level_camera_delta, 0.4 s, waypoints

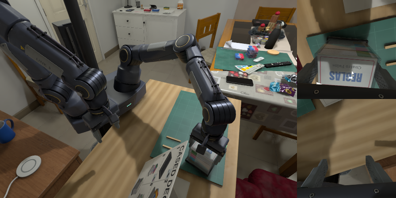R -175 468 347, 0 100 0, -66 0 -75, 72. L 184 557 303, 0 100 0, -74 0 67, 95. Base. Camera 647, -3 67 75, 100 5 0

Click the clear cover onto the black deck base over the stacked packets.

R501500499500500500500 L501505499500500500486 B500500500
